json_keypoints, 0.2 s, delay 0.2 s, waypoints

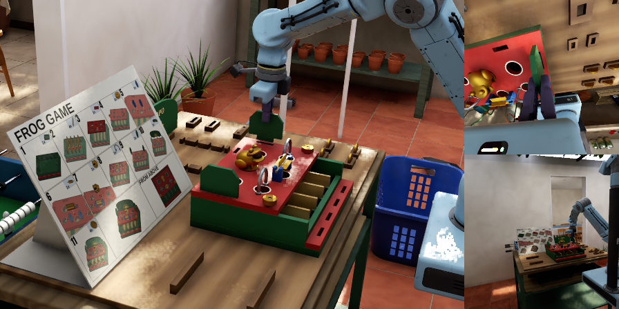R 570 46 163, 0 0 -100, -2 -100 0, 6. Camera 147 1438 730, 31 -85 -42, -93 -36 5
{"arm": {"points": [569.0, 45.3, 283.2, 569.7, 58.8, 163.2, 569.3, 32.9, 163.1]}}

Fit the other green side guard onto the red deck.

{"arm": {"points": [569.0, 45.3, 278.2, 569.8, 58.4, 158.2, 569.4, 33.3, 158.1]}}
